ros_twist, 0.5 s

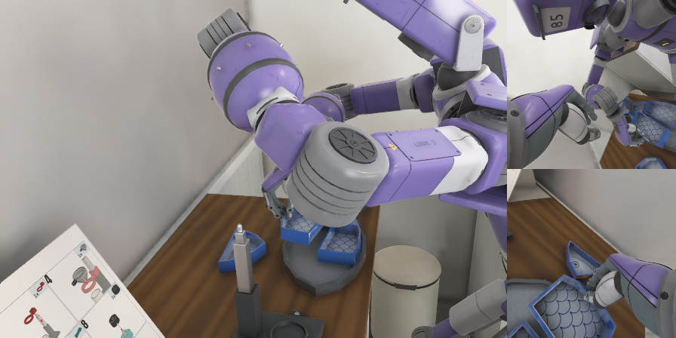R 447 -5 890, -16 -2 -99, 98 10 -16, 0, tips 17 40 124, 22 55 125, 5 52 125, -13 48 121. L 441 94 1172, 25 -37 -90, 46 86 -22, 16, tips 15 -31 125, 21 -63 125, 4 -62 125, -13 -63 121. Base. Camera 206 916 1417, 29 -87 -39, -96 -28 -8

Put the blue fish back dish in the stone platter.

right_twist: {linear: {x: -0.001, y: -0.001, z: -0.040}, angular: {x: 0.01, y: 0.07, z: 0.09}}
right_gripper: {position: 0.000}
right_thumb: {thumb_x: 0.000, thumb_y: 0.000, thumb_z: 0.000}
right_index: {index_x: 0.000, index_y: 0.000, index_z: 0.000}
right_middle: {middle_x: 0.000, middle_y: 0.000, middle_z: 0.000}
right_ring: {ring_x: 0.000, ring_y: 0.000, ring_z: 0.000}
left_twist: {linear: {x: 0.000, y: 0.000, z: 0.000}, angular: {x: 0.00, y: 0.00, z: 0.00}}
left_gripper: {position: 0.017}
left_thumb: {thumb_x: 0.000, thumb_y: 0.000, thumb_z: 0.000}
left_index: {index_x: 0.000, index_y: 0.000, index_z: 0.000}
left_middle: {middle_x: 0.000, middle_y: 0.000, middle_z: 0.000}
left_ring: {ring_x: 0.000, ring_y: 0.000, ring_z: 0.000}
cmd_vel: {linear: {x: 0.000, y: 0.000}, angular: {z: 0.000}}
